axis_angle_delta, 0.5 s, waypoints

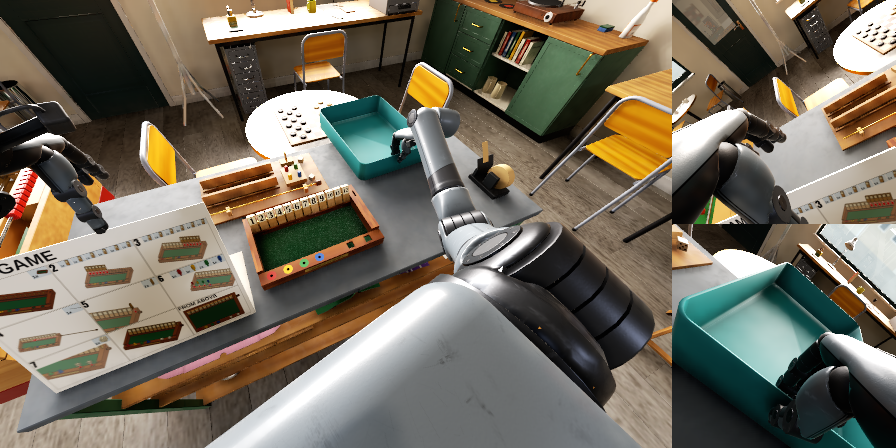R 569 -619 65, 5 0 -100, 99 -12 5, 2, tips 17 35 123, 24 54 124, 6 54 124, -13 42 57. L 516 123 354, 0 0 -100, -100 0 0, 96, tips 17 13 122, 29 -106 123, 6 -107 125, -18 -107 121. Base. Head -34 54. Camera 111 -41 624, 49 -33 -81, -56 -83 0

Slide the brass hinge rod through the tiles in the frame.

right position: 0.1 0.0 1.6; gripper: 3.0; thumb: 0.0 -1.2 0.0; index: 0.1 1.6 0.0; middle: 0.0 1.6 0.0; ring: 0.0 -0.1 0.7
left position: 0.0 0.0 0.0
